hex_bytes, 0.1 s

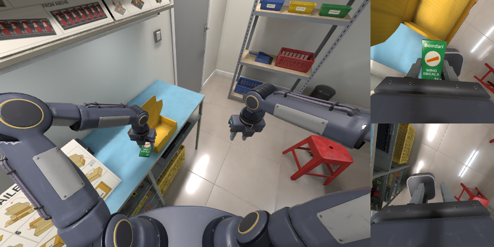R 219 485 350, 0 100 9, 100 0 0, 40. L -196 625 396, -4 100 1, 100 4 -9, 51. Base. Head 0 49. Camera 747, 0 75 66, 100 0 0

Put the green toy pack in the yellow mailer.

800800800800800800A3D9298268078068038CE930800800800800800
